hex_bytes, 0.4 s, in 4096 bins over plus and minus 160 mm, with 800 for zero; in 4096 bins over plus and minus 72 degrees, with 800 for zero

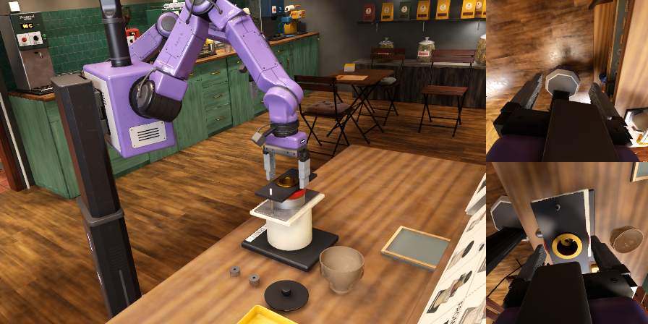R 77 434 930, 0 100 0, 78 0 -62, 89. L 44 380 1589, 0 100 0, 53 0 -85, 94. Base. Camera 633, -3 38 93, 100 8 0

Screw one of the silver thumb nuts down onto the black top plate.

6A28266E47FD8019813B8800800800800800800000800800800
